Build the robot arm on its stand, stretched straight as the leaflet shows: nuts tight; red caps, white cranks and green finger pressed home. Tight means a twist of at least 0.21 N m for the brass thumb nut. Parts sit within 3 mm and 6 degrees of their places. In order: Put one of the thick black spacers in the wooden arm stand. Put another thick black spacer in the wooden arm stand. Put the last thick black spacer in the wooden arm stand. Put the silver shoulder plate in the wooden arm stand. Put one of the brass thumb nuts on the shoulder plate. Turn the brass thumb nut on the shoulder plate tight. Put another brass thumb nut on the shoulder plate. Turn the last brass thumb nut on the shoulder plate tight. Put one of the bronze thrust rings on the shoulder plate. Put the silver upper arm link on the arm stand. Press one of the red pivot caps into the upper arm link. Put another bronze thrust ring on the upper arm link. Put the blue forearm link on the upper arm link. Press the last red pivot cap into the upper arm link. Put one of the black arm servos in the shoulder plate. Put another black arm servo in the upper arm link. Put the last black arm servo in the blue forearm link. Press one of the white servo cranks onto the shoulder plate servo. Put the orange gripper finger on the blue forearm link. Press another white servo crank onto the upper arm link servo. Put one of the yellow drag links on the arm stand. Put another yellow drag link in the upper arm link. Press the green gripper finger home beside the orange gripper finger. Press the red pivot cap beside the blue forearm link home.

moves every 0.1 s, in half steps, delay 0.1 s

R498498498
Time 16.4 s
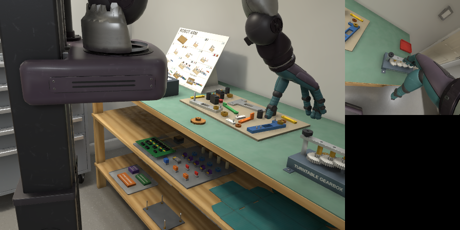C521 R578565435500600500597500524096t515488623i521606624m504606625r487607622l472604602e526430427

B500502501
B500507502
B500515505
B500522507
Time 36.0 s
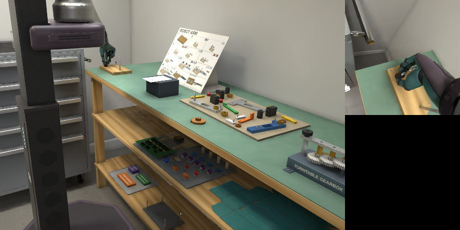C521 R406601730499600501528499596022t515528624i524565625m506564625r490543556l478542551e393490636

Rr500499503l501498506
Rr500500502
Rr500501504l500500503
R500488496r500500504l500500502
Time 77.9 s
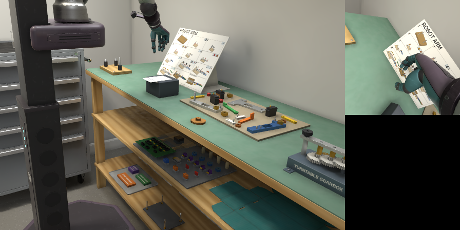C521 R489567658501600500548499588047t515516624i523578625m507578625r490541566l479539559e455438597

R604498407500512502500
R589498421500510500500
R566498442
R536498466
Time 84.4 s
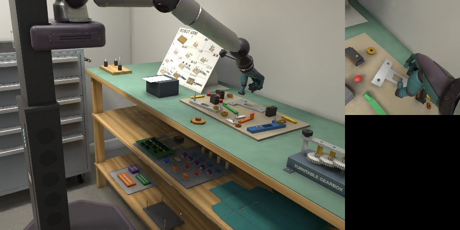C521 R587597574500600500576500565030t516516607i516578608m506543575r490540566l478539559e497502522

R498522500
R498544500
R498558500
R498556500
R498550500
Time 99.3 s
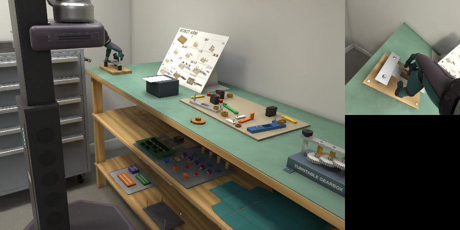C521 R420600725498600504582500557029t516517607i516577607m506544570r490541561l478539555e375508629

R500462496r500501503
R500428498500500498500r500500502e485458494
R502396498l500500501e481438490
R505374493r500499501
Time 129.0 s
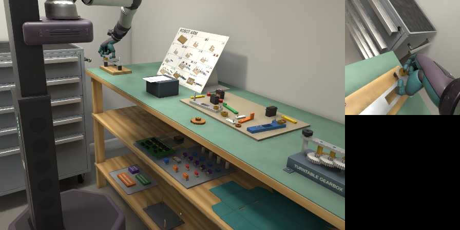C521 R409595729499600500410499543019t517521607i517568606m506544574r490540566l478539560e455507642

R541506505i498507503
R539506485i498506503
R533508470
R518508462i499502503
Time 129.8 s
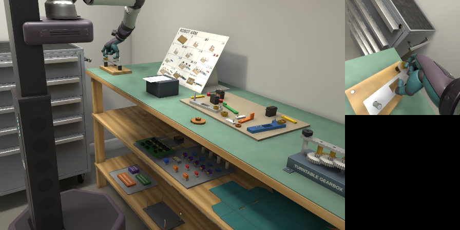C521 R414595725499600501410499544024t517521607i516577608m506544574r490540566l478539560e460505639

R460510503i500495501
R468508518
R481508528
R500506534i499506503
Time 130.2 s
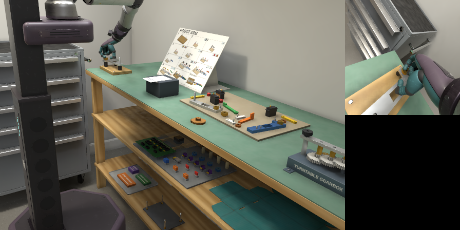C521 R409595726499600500410499544019t517521607i517567607m506544574r490540566l478539560e458505640

R516504532i498507503
R519498522i498508503
R511492511i498508503
R488490499i498507503
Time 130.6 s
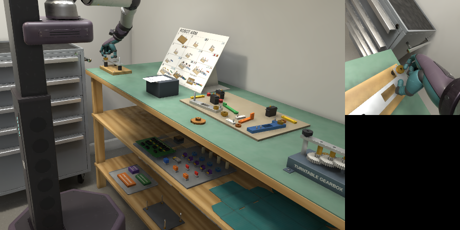C521 R411595731499600500410499543021t517521607i517571607m506544574r490540566l478539560e454507644

R465494492
R462504488
R475514491i500498499
R489518493i501496498
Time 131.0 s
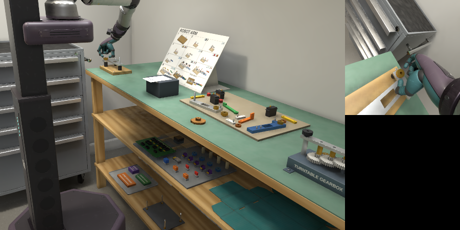C521 R407595731500600500410500543024t517521607i516577610m506544574r490540566l478539560e453506644

R498514496e496520502
hold
hold
hold
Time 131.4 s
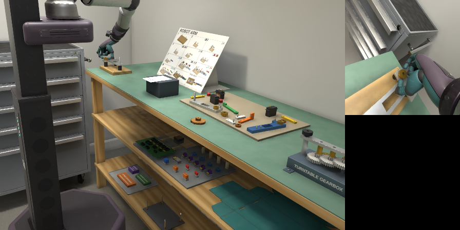C521 R406597731500600500410500543022t517521607i517573608m506544574r490540566l478539560e453508644

hold
R498498496
hold
hold
R498498496
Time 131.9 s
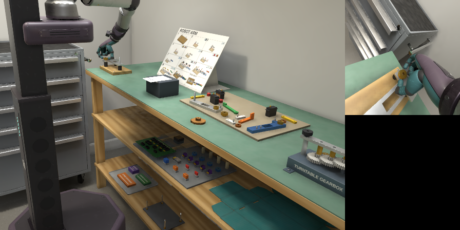C521 R406597730500600500410500543022t517521607i517573608m506544574r490540566l478539560e453508644

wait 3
Rt500503500i501494500
hold
Rt500504500i500494500
Rt500503500i500494500
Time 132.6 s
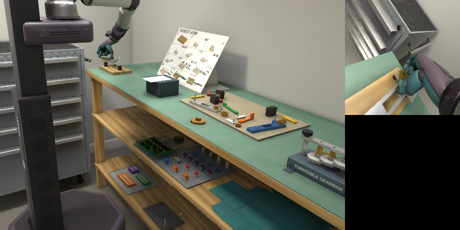C521 R406597730500600500410500543018t517523607i517568608m506544574r490540566l478539560e453508644

Ri500494500
Rt500498499i500499499
Rt501508497i502491495m500500499r500501498l501500499
Rt502518492i504483489m500500497r500500497l501500497
Rt503525489i505478485r500500497
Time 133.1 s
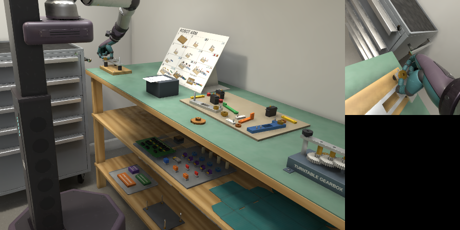C521 R406597730500600500410500543014t517525606i518564608m506544574r490540566l479539559e453508644

Rm500500497r500500497l501500497
Rt505525488i501475484m500500497r500500497l501500498
Rm500500497r500500497l500500498
Rt505523488i505476485m500500497r500500497l500500498
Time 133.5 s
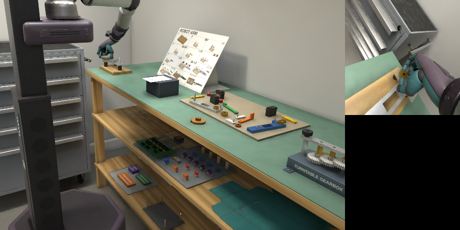C521 R406597730500600500410500543012t515527607i518565608m506544570r490540562l479539556e453508644

Rt505525486i506475482m500500497l500500498
Rm500500497r500501497l500501498
R500500498500508500500t504525486m500500497l500501498
R500500498500520500500m500500497
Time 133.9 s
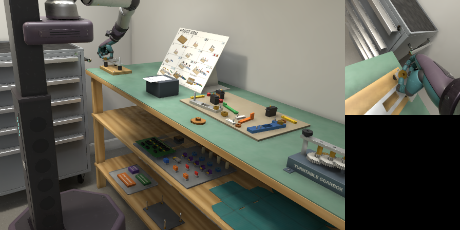C521 R406597730500600500410500543012t517527607i517564609m506544566r491540559l479540553e453507644

R500500498500534500500m500501498r499501499l500501499
R500500498500540502500
R500500498502544502500
R500500498502544502500r500501499l500501499
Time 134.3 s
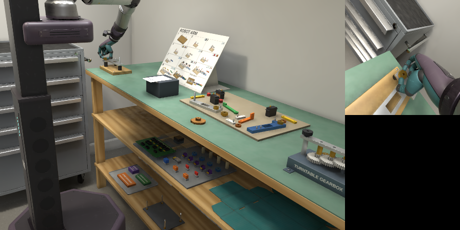C521 R406597730500600499417501556012t517527607i517564609m506545563r490541557l478541552e454504643

R500500498502544500500
R500502498500544500500
R500502498500544500500
R500502498500546500500
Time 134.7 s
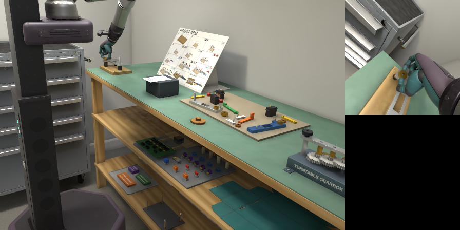C521 R406597730500600500433500574013t516527607i517565609m506545563r490542556l478542551e454495644

R500502498500546500500
R500502496500546500500
R500500498500538500500
hold
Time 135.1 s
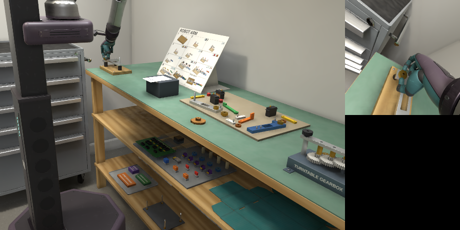C521 R406597730500600499453501588012t516527607i517565609m506545563r490542556l478542551e445484648

R502500498
hold
hold
R502500498502502500500
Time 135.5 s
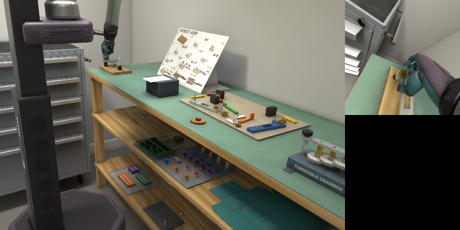C521 R406597730500600499462501593012t515527607i518564609m506545563r490542556l478542551e440479650

hold
hold
hold
R500502496500514500500
R500502496500528500500
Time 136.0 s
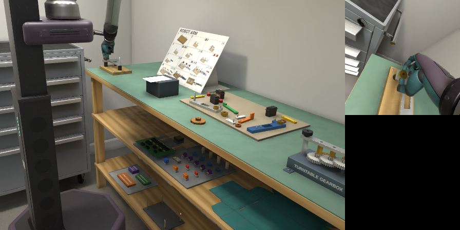C521 R406597730500600500463500593012t515527607i518565609m506545563r490542556l478542551e439479650

R500502496500538500500
R502502496500544500500
R502502496500544500500t508525486i506475483r500501500
R502502496500546500500
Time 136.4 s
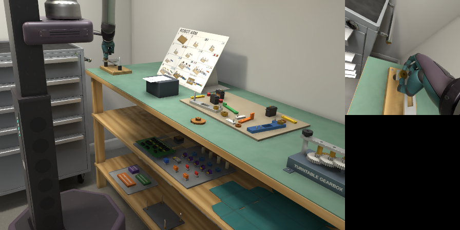C521 R406597730500600500479500598012t514527607i518565609m506545563r490542556l478542551e427473654

R502502496500546500500
R502502496500546498500
R504502496500546498500
R504502496500544498500
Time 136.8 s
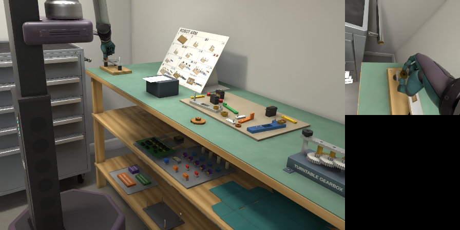C521 R406597730499600500503500600012t514527607i518565609m506545563r490543556l478542551e408469657

R504500496500532498500
hold
hold
R503500494500506500500
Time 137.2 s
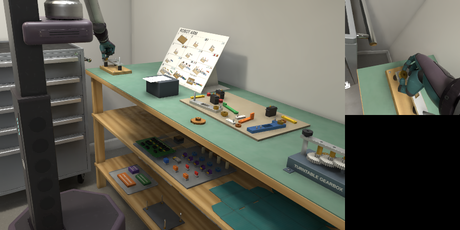C521 R406597730500600500520500598012t512528607i518564609m506545563r490543556l478542551e394470658

Rt511525485
hold
R503502494500510500500
R503502494500524500500
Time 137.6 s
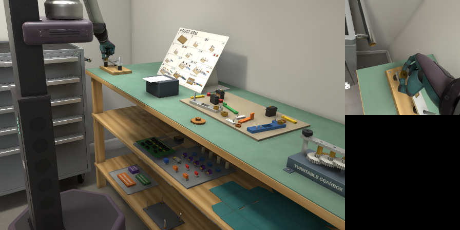C521 R406597730500600500522500598012t512528607i518565609m506545563r490543556l478542551e393470658

R503502494500530500500
hold
hold
R503500494498508500500
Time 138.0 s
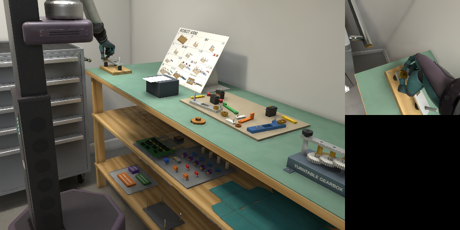C521 R406597730500600501532499595012t513528607i518565609m506545563r490543556l478542551e384471657

Rt512525485
hold
hold
Rt510520490i504480489
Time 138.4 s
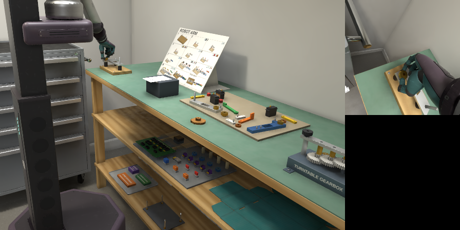C521 R406597730500600500534500594012t513528607i518564609m506545563r490543556l478542551e383472657

Rt503507497i501493497
Rt499499500i500501500
Rt499497500i500503500
Rt498494501i499505500
Rt501491501i499509499m500499505r500498503l500498504
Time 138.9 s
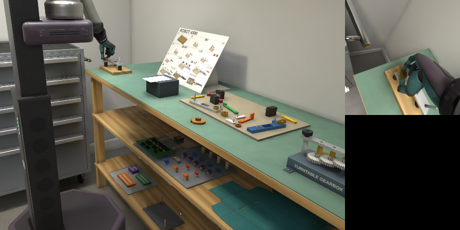C521 R406597730500600500535500594014t513526607i518566609m506545563r490543556l478542551e382472657

Rt502496499i499507499m500498507r500498507l500499503
Rt504500498i500503499m500498507r500500505l501498506
Ri500499499m500500506r500500502l501500503
Rr500500502l500500503
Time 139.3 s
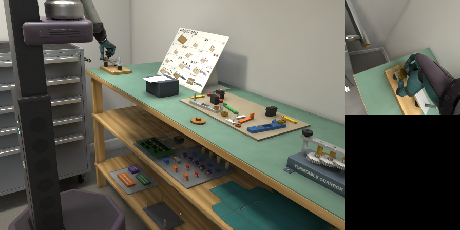C521 R406597730500600500535500594023t515520607i516574608m506543570r490541561l478540554e382472657

Ri500499500m500501503l500500502
Rr500500502
Rr500500502
Rl500500501
hold
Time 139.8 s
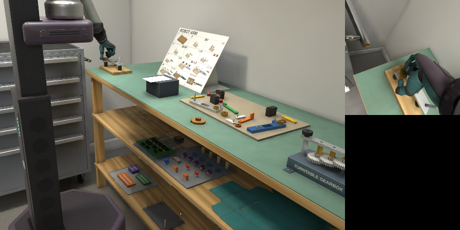C521 R406597730500600500535500594022t516521606i517573608m506544574r490541565l478540558e382472657

R500490498r500499501
R500474498l501499501
R500444498r500499501
R500408498
R505382491500502500500
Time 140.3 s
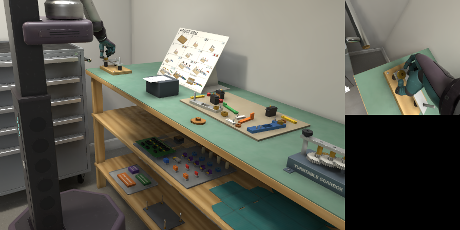C521 R406594730500600500535500594022t516521606i517573608m506544574r490540566l479539560e382469656

R514368478500506500500
R533380456500512500500
R554406427500520500500
R573438405500526500500
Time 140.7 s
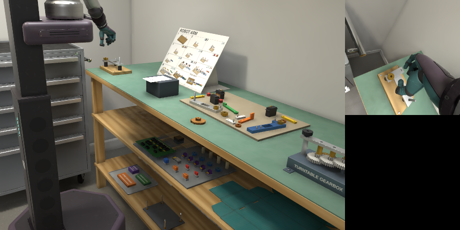C521 R408575728500600500538500593022t516521606i517573608m506544574r490540566l479539560e381454648

R586466391500532500500
R591486385500534500500
R595496382500534500500
R595498380500534500500
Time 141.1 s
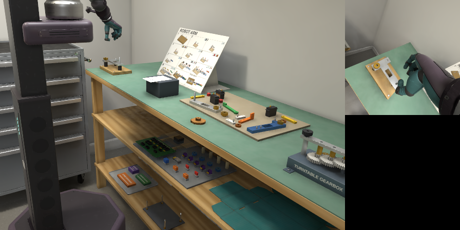C521 R421567712500600500552500585022t516521606i517573608m506544574r490540566l479539560e383444641

R595498380498534500500
R595498380498534498500
R593498380498534498500
R593500380500534498500
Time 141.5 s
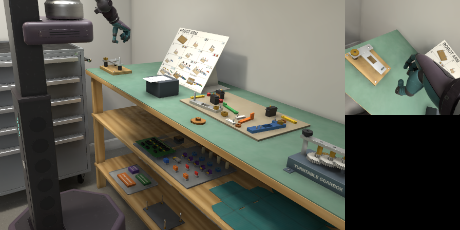C521 R437567693500600500568500574022t516521606i517573608m506544574r490540566l479539560e388440638

R593498380500536500500
R593500380500534500500
R593498380500534500500
R593500380500532500500
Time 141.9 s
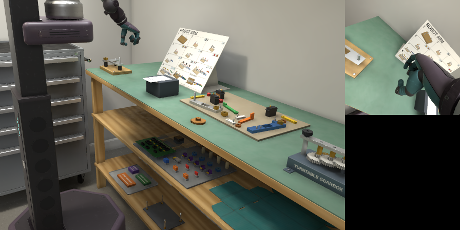C521 R452567674500600500581500559022t516521606i517573608m506544574r490540566l479539560e397437635

R595500380498530500500
R595498380500528500500
R593498380500526500500e585492470
R593498380500524500500e588494463
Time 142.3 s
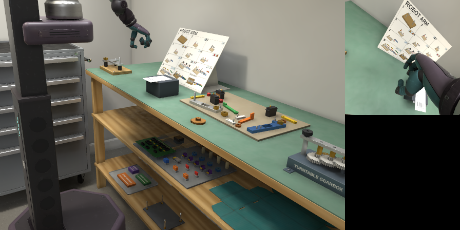C521 R467567655500600500590500544022t516521606i517573608m506544574r490540566l479539560e411434631

R593498380500522500500e590496457
R593498380500522500500e594496447
R593500380500520500500e593498439
R593500380500518498500e591500431
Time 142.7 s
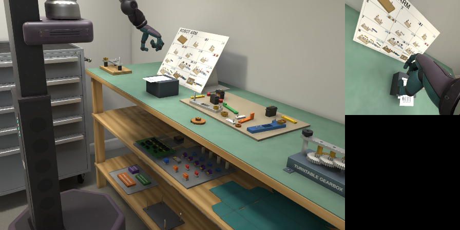C521 R483567636499600500595500532022t516521606i517573608m506544574r490540566l479539560e426433625

R593498380500516498500e588502425
R593498380500514500500
R595498380500512500500
R593500380500512500500
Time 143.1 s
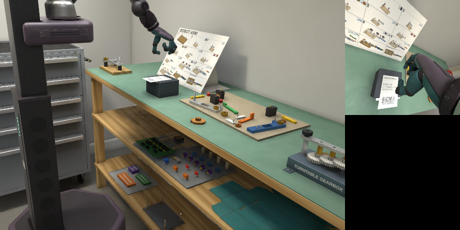C521 R498567617500600500597500523022t516521606i517573608m506544574r490540566l479539560e440433613

R593498380500510500500
R593498380500508498500
R593498380500506498500
R593498380500506498500
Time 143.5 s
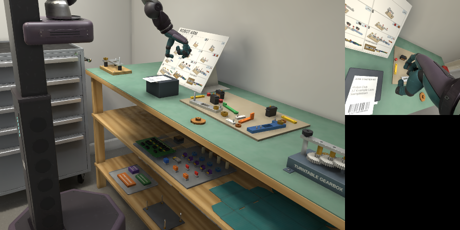C521 R513567598500600500598501517022t516521606i517573608m506544574r490540566l479539560e452434596

R593498380500506500500
R593498380500506500500
R593498380500506500500
R593498380500508498500
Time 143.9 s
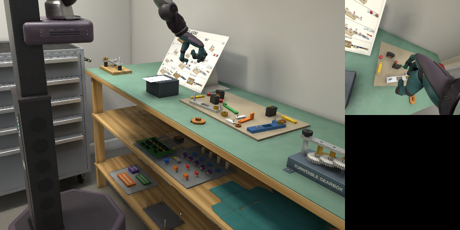C521 R528567579499600500599501515022t516521606i517573608m506544574r490540566l479539560e460438574

R593496380500508498500
R593498380500508498500
R593502380
R585522387502506498500e497616357
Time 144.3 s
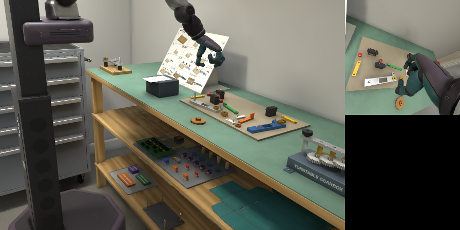C521 R544568560499600499599501511022t516521606i517573608m506544574r490540566l479539560e461447546

R573556403502506498500e510624396
R552592427
R529622458
R512628482
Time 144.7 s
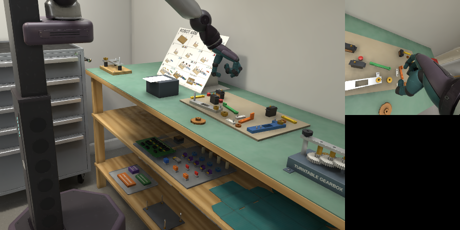C521 R557575544499600500600501508022t516521606i517573608m506544574r490540566l479539560e462467526

R502616496
R498586502
R496550502
hold
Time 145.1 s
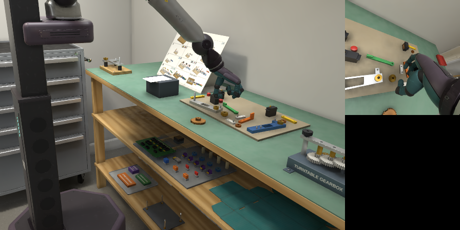C521 R559594541499600500600501507022t516521606i517573608m506544574r490540566l479539560e468481527

hold
hold
hold
hold
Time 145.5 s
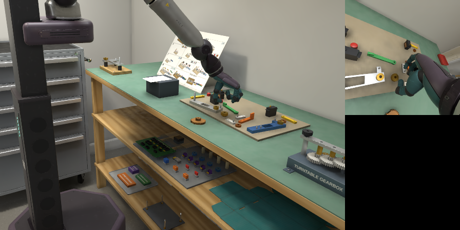C521 R559597542500600500600500507022t516521606i517573608m506544574r490540566l479539560e469483528

hold
R496496502
hold
R496498502
R496498502
hold
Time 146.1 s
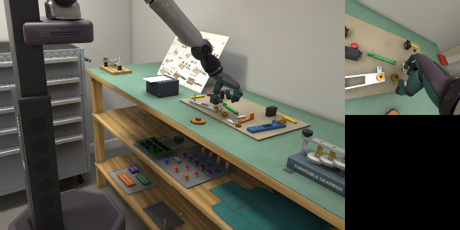C521 R558597542500600500600500507022t516521606i517573608m506544574r490540566l479539560e470482528

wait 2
R496520500
R496540500
R496552500
R496552500
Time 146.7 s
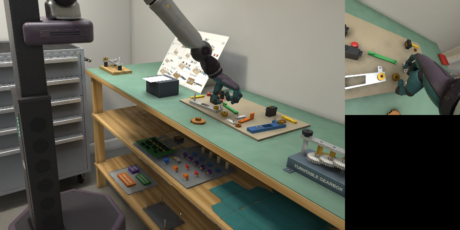C521 R558599542500600500600500507022t516521606i517573608m506544574r490540566l479539560e470484529

R498544500
R496540500
R498528500
hold
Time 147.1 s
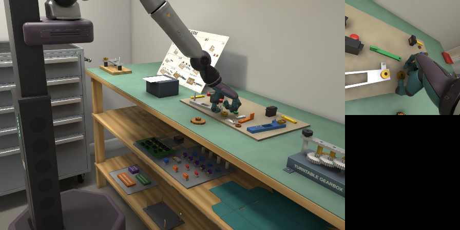C521 R558607542500600500600500507022t516521606i517573608m506544574r490540566l479539560e472490530

hold
hold
hold
Rt501505500i501495500
hold
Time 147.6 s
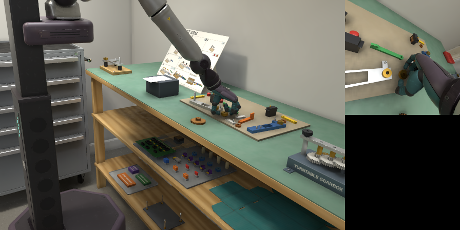C521 R558610542500600500600500507022t516521606i517573608m506544574r490540566l479539560e473492530

Ri501495500
Ri500495500
Rt500501500i500495500
Rt500498500i500499500
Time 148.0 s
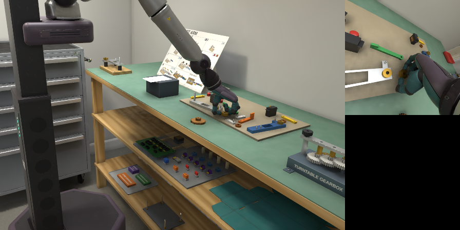C521 R558610542500600500600500507014t517526606i518567608m506544574r490540566l479539560e473492530

Rt500501499i501497498m500500499r500501499l500500499
Rt500505498i501495497m500500497r500500497l500500497
Rt500507498i501494497l501500497
Rt500507498i501492498m500500497r500500497
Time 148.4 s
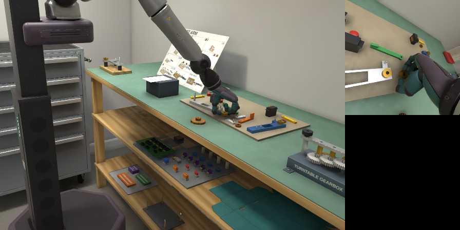C521 R558610542500600500600500507013t517526606i518565607m507544573r490540565l479539559e473492530

Rt501508498m500500497r500500497l501501497
Ri501492497m500500497r500500497
Rm500500497r500500497l500500498
Rm500500497r500500497l500500498
